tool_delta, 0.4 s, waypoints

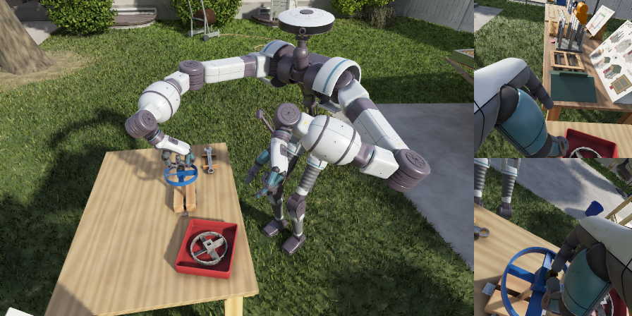R -227 720 905, -2 100 0, 100 2 6, 4, tips 25 40 132, 27 73 136, 9 56 78. L 62 610 679, -59 77 -23, -37 -1 93, 34, tips 22 -21 153, 21 -95 154, 9 -54 93. Base. Camera 1786, 0 59 81, 100 -1 0

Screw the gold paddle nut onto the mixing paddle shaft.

R501494502499501602496t501509497i501490495m500500500 L500500501500500500501t500500500i500500500m500500500 B500500500
